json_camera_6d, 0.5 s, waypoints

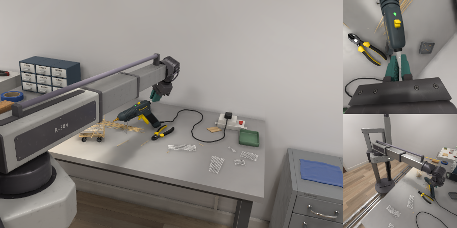R -75 -75 1525, -38 72 58, -52 -69 51, 10. Base. Camera 694, 7 -92 -39
{"arm": {"position": [-0.075, -0.075, 1.525], "rotation": [-0.763, 0.109, -0.637, -0.520, -0.689, 0.505], "gripper": 0.010}, "base": [0.000, 0.000, 0.000]}

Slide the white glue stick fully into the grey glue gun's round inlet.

{"arm": {"position": [-0.078, -0.074, 1.523], "rotation": [-0.768, 0.102, -0.632, -0.519, -0.677, 0.522], "gripper": 0.000}, "base": [0.000, 0.000, 0.000]}
